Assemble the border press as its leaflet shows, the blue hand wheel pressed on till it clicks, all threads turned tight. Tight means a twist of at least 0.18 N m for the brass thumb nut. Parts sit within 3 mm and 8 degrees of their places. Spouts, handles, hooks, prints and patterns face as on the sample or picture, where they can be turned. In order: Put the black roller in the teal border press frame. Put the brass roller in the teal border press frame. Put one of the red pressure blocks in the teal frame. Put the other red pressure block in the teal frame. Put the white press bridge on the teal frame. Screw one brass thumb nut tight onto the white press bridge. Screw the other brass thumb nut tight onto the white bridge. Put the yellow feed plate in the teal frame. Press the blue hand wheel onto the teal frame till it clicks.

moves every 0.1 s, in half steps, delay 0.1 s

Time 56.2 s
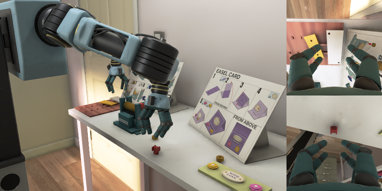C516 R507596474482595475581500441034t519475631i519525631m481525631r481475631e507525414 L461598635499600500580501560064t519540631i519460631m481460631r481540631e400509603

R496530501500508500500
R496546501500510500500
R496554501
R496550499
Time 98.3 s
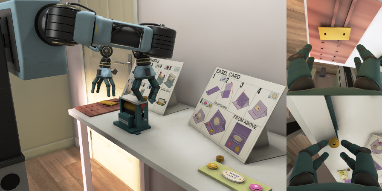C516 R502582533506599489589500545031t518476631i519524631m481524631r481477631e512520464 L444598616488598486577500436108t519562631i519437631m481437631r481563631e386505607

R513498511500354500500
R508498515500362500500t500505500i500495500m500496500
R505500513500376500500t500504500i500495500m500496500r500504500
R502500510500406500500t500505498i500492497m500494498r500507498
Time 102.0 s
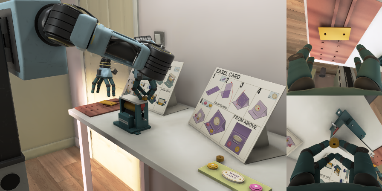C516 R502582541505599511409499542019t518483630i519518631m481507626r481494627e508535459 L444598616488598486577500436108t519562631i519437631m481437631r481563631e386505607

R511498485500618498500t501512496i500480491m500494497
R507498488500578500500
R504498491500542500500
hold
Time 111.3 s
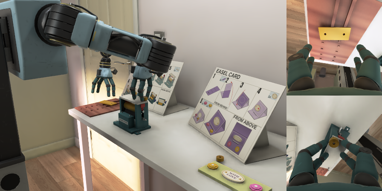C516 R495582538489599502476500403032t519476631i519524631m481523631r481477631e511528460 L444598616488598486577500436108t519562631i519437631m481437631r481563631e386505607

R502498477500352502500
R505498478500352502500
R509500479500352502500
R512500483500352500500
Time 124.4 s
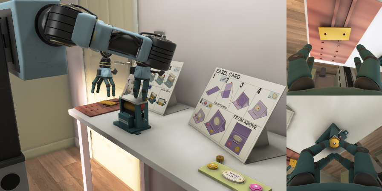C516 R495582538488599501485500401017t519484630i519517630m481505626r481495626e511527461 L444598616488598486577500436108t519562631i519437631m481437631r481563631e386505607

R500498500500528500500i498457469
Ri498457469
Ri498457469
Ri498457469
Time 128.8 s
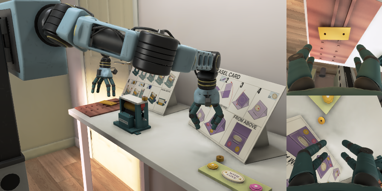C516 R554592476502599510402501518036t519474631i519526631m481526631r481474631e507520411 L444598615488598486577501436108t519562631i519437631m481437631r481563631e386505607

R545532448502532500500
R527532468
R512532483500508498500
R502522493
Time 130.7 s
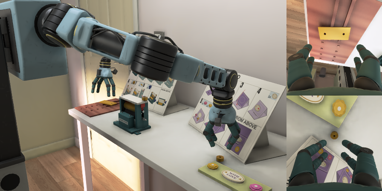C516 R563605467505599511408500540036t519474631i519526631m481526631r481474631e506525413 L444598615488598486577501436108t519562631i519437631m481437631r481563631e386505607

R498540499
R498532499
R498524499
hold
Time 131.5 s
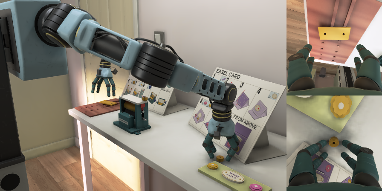C516 R563614467505599511408500540036t519474631i519526631m481526631r481474631e506528416 L444598615488598486577501436108t519562631i519437631m481437631r481563631e386505607

Rt500513500i500489500m500488500r500513500
Rt500512500i500489501
Rt500506499i500490500m500495500r500506499
Rt500500499i500501500m500495500r500504500
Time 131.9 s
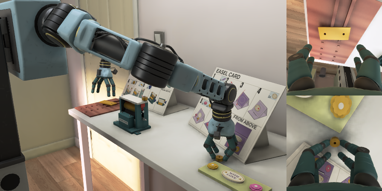C516 R563614467505599511408500540021t519483632i519520632m481516631r481485631e506528416 L444598615488598486577501436108t519562631i519437631m481437631r481563631e386505607

R498500499502500500500t500513495i500482493m500485494r500516493
Rt500524489i500468483m500472484r500529484
Rt500528485i500459475m500467477r500534476
Rt500525487i500461477m500475483r500525483
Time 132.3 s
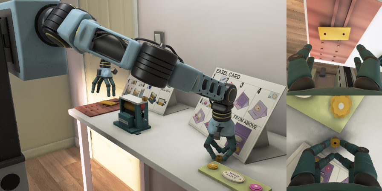C516 R563614467505599511408500540018t519485631i519520632m481506627r481495627e506528415 L444598615488598486577501436108t519562631i519437631m481437631r481563631e386505607

Rt500523488i500463479m500478486r500523485
Rt499522489i500464479r500522485
Ri500464480m500479486r500521486
hold
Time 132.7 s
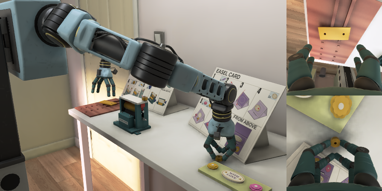C516 R563614467505599511408500540018t518486630i519520632m481506627r481496627e506528415 L444598615488598486577501436108t519562631i519437631m481437631r481563631e386505607

hold
R498480500
R498462500
R500436500500496500500t501521490i500465480m500480487
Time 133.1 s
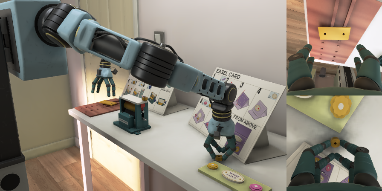C516 R563612467505599511408500540018t518486630i519520632m481506627r481496627e506527414 L444598615488598486577501436108t519562631i519437631m481437631r481563631e386505607

R498418500498486499500
R491400506495464497500
R480394517493442496500e504458484
R453408541491426496500
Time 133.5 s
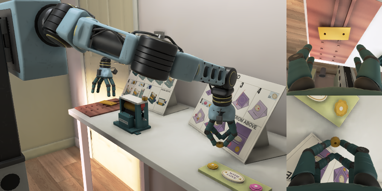C516 R563597468505599510403503524018t519486630i519520632m481506627r481496627e506521410 L444598615487598486577501436108t519562631i519437631m481437631r481563631e386505607

R428432566491418496500
R409454583491414498500
R403466590491414498500
R400470593491414498500
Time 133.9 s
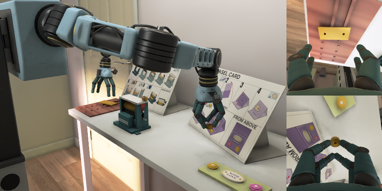C516 R552588478504600507402505483018t519486630i519520632m481506627r481496627e507519410 L444598615487598486577501436108t519562631i519437631m481437631r481563631e386505607

R400470593492414500500
R399470591494414500500
R399470591494414501500
R399470591494414501500
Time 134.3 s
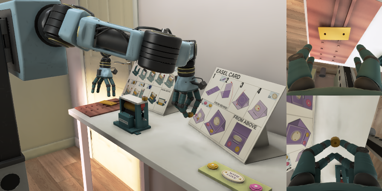C516 R535583493502600504422504438018t519486630i519520632m481506627r481496627e510521417 L444598615487598486577501436108t519562631i519437631m481437631r481563631e386505607

R401470591492414502500
R401470591495414503500
R401470591495414503500
R399470591495416505500e512500604
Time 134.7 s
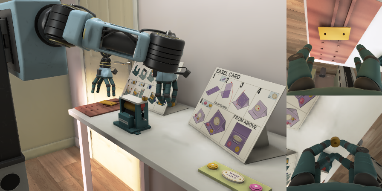C516 R517578510500600500467500405018t519486630i519520632m481506627r481496627e514523434 L444598616488598486577501436108t519562631i519437631m481437631r481563631e386505607

R401470591495416505500
R401470591495416505500
R401470589496414507500
R401470589498414507500
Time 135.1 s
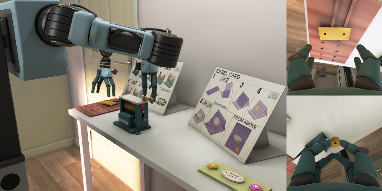C516 R503574524499600496510496401018t519486630i519520632m481506627r481496627e515523448 L444598616488598486577501436108t519562631i519437631m481437631r481563631e386505607

R401470589498416509500
R401470589498416509500
R401472589498416509500
R404476586499418511500
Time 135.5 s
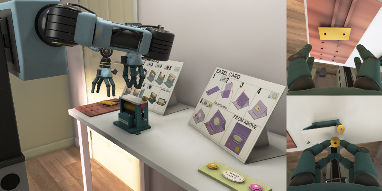C516 R484568541497600492561496421018t519486630i519520632m481506627r481496627e509520473 L444598616488598486577501436108t519562631i519437631m481437631r481563631e386505607

R411484580501420510500
R436510557501432510500
R464536530502446508500
R488550509501466506500
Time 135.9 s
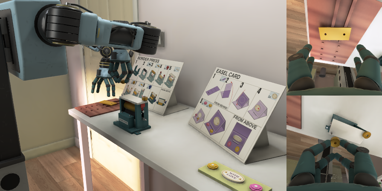C516 R472569553495599489588499453018t519486630i519520632m481506627r481496627e500519486 L443598616488598486577500436108t519562631i519437631m481437631r481563631e386505607

R498546499503482503500t499520491i500464479
R501536496
R499530496
R500520498500500500500
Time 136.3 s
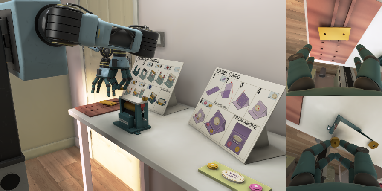C516 R472576553494599489592501460018t518485631i519519631m481506627r481496627e500522486 L444598616488598486577501436108t519562631i519437631m481437631r481563631e386505607

hold
Ri500465480m500480488r500520487
hold
hold
R499498496
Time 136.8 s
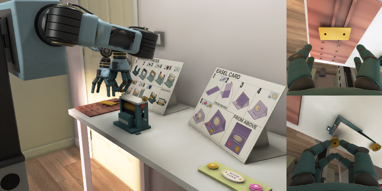C516 R472577553494599489592501460018t518485631i519519631m481506627r481496627e499522486 L444598616488598486577500436108t519562631i519437631m481437631r481563631e386505607

hold
R499498494
R500498494
hold
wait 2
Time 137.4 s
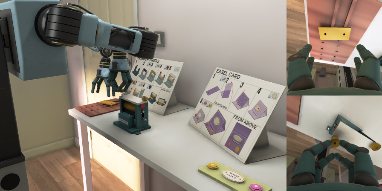C516 R472577553494599489592501460018t518485631i519519631m481506627r481496627e500522486 L444598616488598486577500436108t519562631i519437631m481437631r481563631e386505607

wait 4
R499500496501500498500
R499504494
R499508494501500496500
R499510494
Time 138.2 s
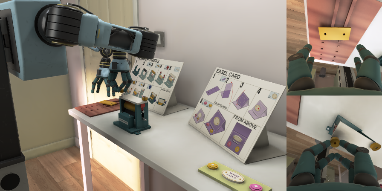C516 R472578552496599489592500460018t518485631i519519631m481506627r481496627e500523486 L444598616488598486577500436108t519562631i519437631m481437631r481563631e386505607

R499510496
R499510496
R499512496t501520491i499466480m500481488
R499512496
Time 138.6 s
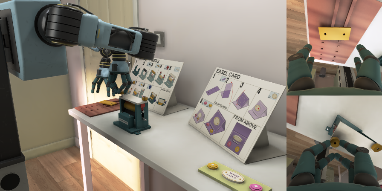C516 R472580552496599489592499460018t518485631i519519631m481506627r481496627e500523486 L444598616488598486577500436108t519562631i519437631m481437631r481563631e386505607

R499510496
hold
hold
hold
R496500499500530500500t500511496i499481492m500490494r500511494
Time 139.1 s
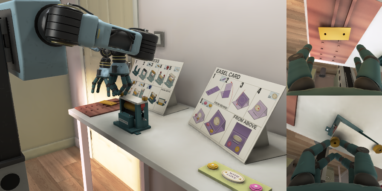C516 R472581552497599489592499460018t519485631i519519631m481506627r481496627e499524486 L444598616488598486577500436108t519562631i519437631m481437631r481563631e386505607

R493500504500562500500t500499500i500499500m500499500r500499500
R489500507500598500500i500501500m500501500
R490500511500618500500
R491500515500632500500
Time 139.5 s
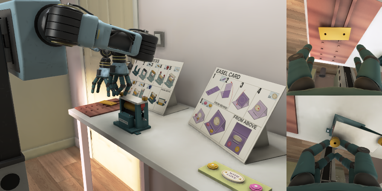C516 R470581553493599491571499430022t519483631i519521631m481508628r481493628e499526485 L444598616488598486577500436108t519562631i519437631m481437631r481563631e386505607

R494500516500636500500e494526493
R498500517500638500500i500498500
R502500516500638500500
R508500516500640500500t500502500
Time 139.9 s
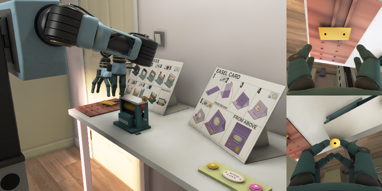C516 R469581557489599499501499400022t519483631i519522631m481508628r481494628e498529484 L444598616488598486577500436108t519562631i519437631m481437631r481563631e386505607

R510500514500640500500i500497499
R513500511500640500500t500502499
R517500508500638500500t500502499
R518500506500638500500
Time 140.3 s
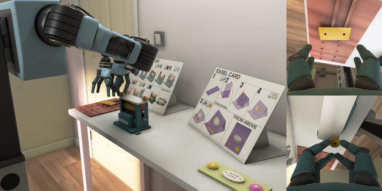C516 R471581559491599506436499423022t519483631i519521631m481508628r481494628e498532482 L444598616488598486577500436108t519562631i519437631m481437631r481563631e386505607

R519500501500638500500t501503499i500497499e488524495
R520500497500638500500i500496499e485526498
R521500493500640500500
R518500489500640498500
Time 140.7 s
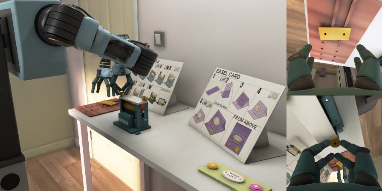C516 R475581561499599511400499501022t520483631i519521631m481508628r481494628e496536481 L444598616488598486577500436108t519562631i519437631m481437631r481563631e386505607

R515500486500636498500
R512500483500624500500i500495499
R510498483500608500500t500503499
R505498486500572500500
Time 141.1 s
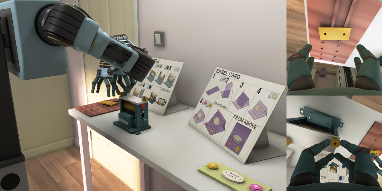C516 R478581559507599509429499570021t520484631i519521631m481508628r481494628e494540481 L444598616488598486577500436108t519562631i519437631m481437631r481563631e386505607

hold
Ri500494499
R499500496
Rt499503500
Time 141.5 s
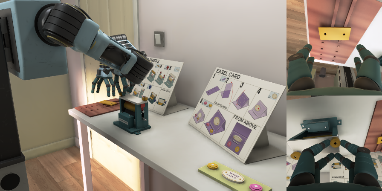C516 R478581558509599507447499585021t520484631i519521631m481508628r481494628e493541481 L444598616488598486577500436108t519562631i519437631m481437631r481563631e386505607

Ri500493499
R499500496500494498500t499494500i500502499m500510502r500488502
R498500499500484498500t500493500i500503499m500513503r500486503
R494500501500454498500t500492500i500504499m500513503r500486503
R489498507500414498500t500496500i500504500r500491502
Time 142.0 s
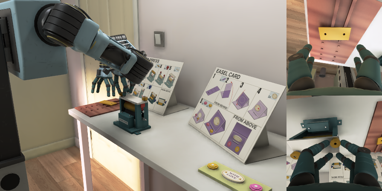C516 R478582558509599507444500583027t519480631i519523631m481514629r481486629e493540481 L444598616488598486577500436108t519562631i519437631m481437631r481563631e386505607

R485498508500380500500t500499500i500502500m500505501
R482498509500360500500i500499500r500497500
R481500505502354500500
R477500500502352501500r500499500
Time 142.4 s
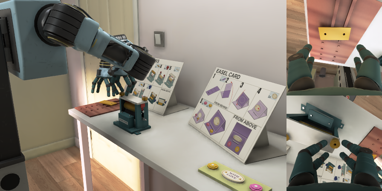C516 R476582560505599510408501539033t519476631i519525631m481523631r481477631e496537481 L444598616488598486577500436108t519562631i519437631m481437631r481563631e386505607

R478500495502352501500m500501500
R479500491500350502500
R482498486500350500500
R483498484500350500500e504484507
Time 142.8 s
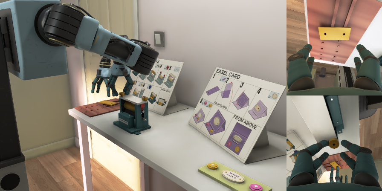C516 R472582560495599511410500456032t519476631i519524631m481523631r481477631e498533481 L444598616488598486577500436108t519562631i519437631m481437631r481563631e386505607

R487498481502350501500
R492500477500350502500
R496498476500350502500
R500498475500350500500
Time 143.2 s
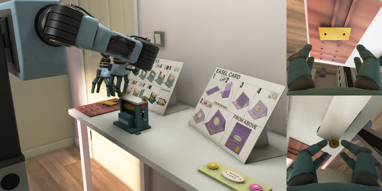C516 R470582557489599503476500403032t519476631i519524631m481524631r481477631e499530482 L444598616488598486577500436108t519562631i519437631m481437631r481563631e386505607

R505498478500352500500
R509498479500352500500
R514498480500350502500
R516498483500350502500
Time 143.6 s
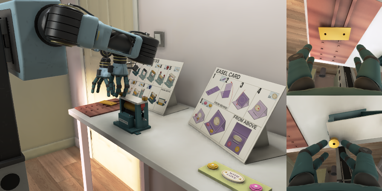C516 R470582554491599493558500418032t519476631i519524631m481524631r481477631e500526484 L444598616488598486577500436108t519562631i519437631m481437631r481563631e386505607

R519498487500350502500
R521498493500350500500
R520500497500350500500
R519498503502350500500
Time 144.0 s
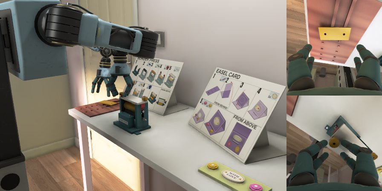C516 R474582552500599488600500502032t519476631i519524631m481524631r481477631e500521486 L444598616488598486577500436108t519562631i519437631m481437631r481563631e386505607

R518500506500352500500
R517498510500352500500
R514498513500352500500t500505500i500496500m500495500r500505500e503490497
R510498516500350500500e505492495
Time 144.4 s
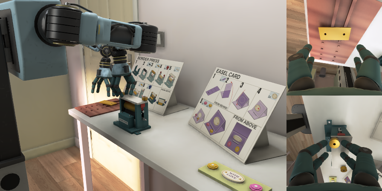C516 R477582553509599491572500570032t519476631i519524631m481524631r481477631e500518487 L444598616488598486577500436108t519562631i519437631m481437631r481563631e386505607

R506498515500358500500t500505500i500496500m500495500r500505500e505490497
R501500514500372500500t500504500i500496500m500496500r500504500
R501498510500402500500t500501500i500496500m500497500
R500500506500442500500t500505498i500495498m500494498r500505498
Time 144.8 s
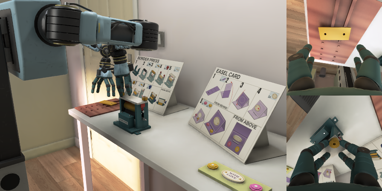C516 R478582556512599501490500599023t519481631i519520631m481518631r481482631e502516486 L444598616488598486577500436108t519562631i519437631m481437631r481563631e386505607

Rt500512495i500483493m500483493r500516493
Rt500518492i500474488m500475488r500524488
R500498498t500516493i500477490m500482491r500518491
Rt500516494i500478491m500490495r500511495
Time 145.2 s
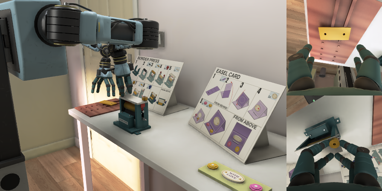C516 R478582557512599503472501596019t519483630i519518630m481505627r481494626e502515486 L444598616488598486577500436108t519562631i519437631m481437631r481563631e386505607

R499498496500506500500t499514495i500481492m500492496r500508496
R500498494500532500500t499513496i500482493m500493497r500507497
R501498487500564500500t500512496i500483494m500494498r500506498
R500498484500600500500m500495498
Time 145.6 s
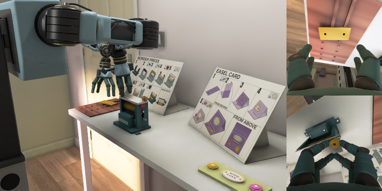C516 R478582557512599502481501598019t518483631i519518630m481506627r481494627e501516486 L444598616488598486577500436108t519562631i519437631m481437631r481563631e386505607

R497498480500624500500t500511496i500485495m500496498r500504498
R495498479500638500500t500510497i500486496m500497499r500503499
R491498480500644500500t500509497i500488496m500499499r500501499
R487498481500644500500t500508498r500501500
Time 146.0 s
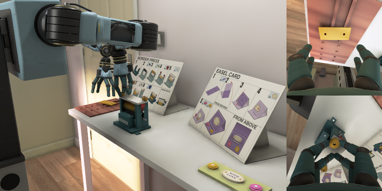C516 R478582554511599495539501592020t519483631i519519631m481506627r481493627e501517486 L444598616488598486577500436108t519562631i519437631m481437631r481563631e386505607

R483498484500644498500t500508498i500490497m500501500r500500501
R482500486500644498500t500507498e493528498
R479498491500646498500i500491497r500499500
R480500495500646500500t500506498i500492498m500502501r500498500
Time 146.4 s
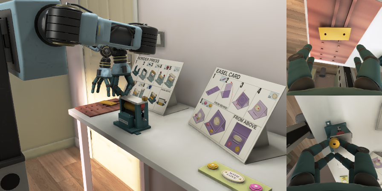C516 R475582552503599488597500523020t519482631i519519631m481508628r481493628e500522486 L444598616488598486577500436108t519562631i519437631m481437631r481563631e386505607

R479500499500646500500t500505498i500494498m500503501r500497500
R480500503500644500500r500497501
R483498506500644500500t500506498i500493498r500499500
R486498510500644500500t500508498i500489497m500497499r500504499
